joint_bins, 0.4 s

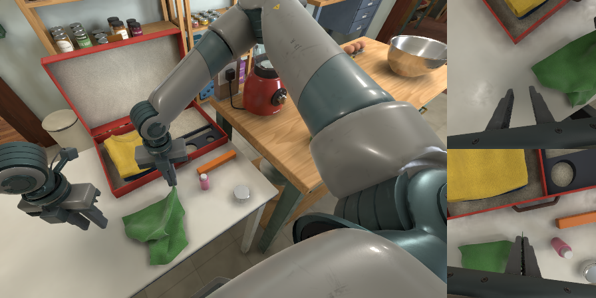R joints 104 23 -124 118 88 -59 111, 496 -94 63, 0 0 -100, -33 -94 0, 3. L joints 100 33 -116 125 85 -69 63, 474 137 86, 0 0 -100, -47 -88 0, 36. Torso joints 703. Base. Camera 121 -42 625, 54 -36 -76, -55 -83 0

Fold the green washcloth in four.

129 133 127 130 127 128 126 5 116 108 126 115 118 133 100 59 128 128 128 128
